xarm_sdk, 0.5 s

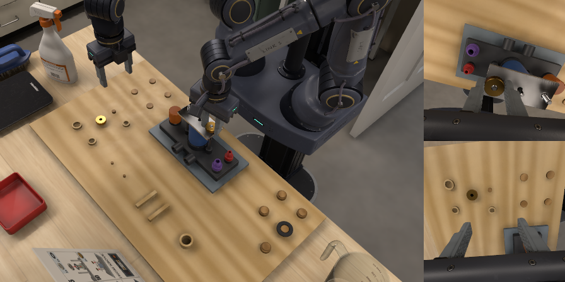R 470 -218 187, 0 0 -100, -100 0 0, 69. L 379 55 164, 0 0 -100, 20 -98 0, 29. Base. Camera 873 507 1014, -44 -39 -81, -73 68 6
right.set_servo_cartesian([470.4, -217.5, 187.4, -179.8, 0.2, -89.9])
right.set_gripper_position(530)
left.set_servo_cartesian([378.9, 55.4, 164.0, 180.0, 0.3, 11.6])
left.set_gripper_position(222)
base.move(0.0, 0.0, 0.0)

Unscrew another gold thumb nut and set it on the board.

right.set_servo_cartesian([470.5, -217.4, 187.4, -179.8, 0.2, -89.9])
left.set_servo_cartesian([378.8, 55.3, 163.3, 180.0, 0.0, 78.3])
left.set_gripper_position(0)
base.move(0.1, 0.0, 0.0)
